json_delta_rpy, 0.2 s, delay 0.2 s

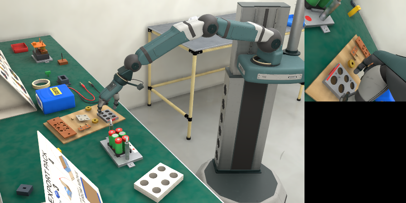R 288 -746 47, -21 -16 -96, 60 -80 0, 39, tips 15 9 125, 15 83 126, 7 44 73. Base. Camera 1555 -572 776, -88 2 -48, 1 100 1

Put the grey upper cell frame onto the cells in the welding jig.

{"arm": {"position": {"x": -0.1, "y": 0.2, "z": -9.3}, "grip": 0.48}}
